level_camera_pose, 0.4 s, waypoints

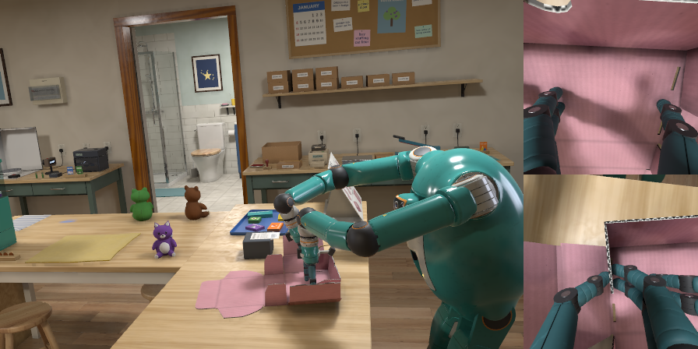R 130 685 1695, 38 93 -1, -1 0 -100, 0, tips 0 -8 145, 12 8 147, -12 9 147. L 111 716 1547, -1 100 0, 0 0 -100, 126, tips 0 75 145, 12 -75 146, -12 -74 146. Base. Camera 732, -2 21 98, 100 8 0
R532671674538593499499500400000t500500500i500500500m500500500 L528679637499600500500500400126t500500500i500500500m500500500 B500500500

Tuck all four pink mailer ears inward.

R532672674537593499499500400012t500490500i500509500m500509500 L528681636500600497498497400118t500498502i500505502m500504501
